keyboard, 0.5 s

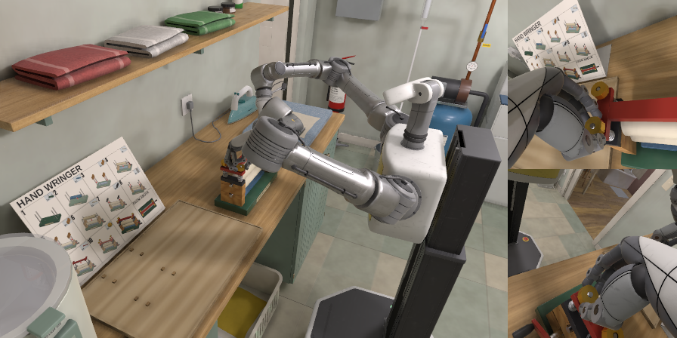R 78 690 1313, 0 100 1, 13 1 -99, 19, tips 16 33 134, 26 69 136, 7 67 135, -11 44 68. L -26 691 1087, 1 100 -1, 99 -1 13, 20, tips 16 -33 134, 25 -68 135, 6 -70 134, -11 -44 67. Base. Camera 1747, 1 54 84, 100 -3 0

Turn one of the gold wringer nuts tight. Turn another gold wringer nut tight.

R> d1 e54 x15 thumb 0 3 -1 index -1 -1 0 middle 0 -1 -1 ring 0 1 -5 L> s2 e54 x15 thumb 0 -1 0 ring 0 -1 -4
